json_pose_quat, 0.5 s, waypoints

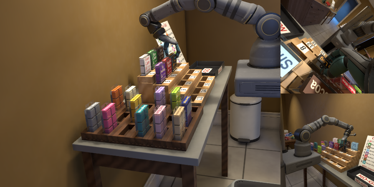R 480 -90 955, 1 0 -100, -100 2 -1, 20, tips 13 23 104, 17 56 105, 3 57 105. Base. Camera 128 1277 1259, 35 -88 -32, -94 -33 -10
{"arm": {"position": [0.480, -0.090, 0.955], "rotation": [0.005, -0.701, 0.713, -0.003], "gripper": 0.020, "thumb": [0.013, 0.023, 0.104], "index": [0.017, 0.056, 0.105], "middle": [0.003, 0.057, 0.105]}, "base": [0.000, 0.000, 0.000]}

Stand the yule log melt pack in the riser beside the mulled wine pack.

{"arm": {"position": [0.480, -0.090, 0.959], "gripper": 0.027, "thumb": [0.013, 0.020, 0.105], "index": [0.017, 0.060, 0.105], "middle": [0.003, 0.060, 0.105]}}
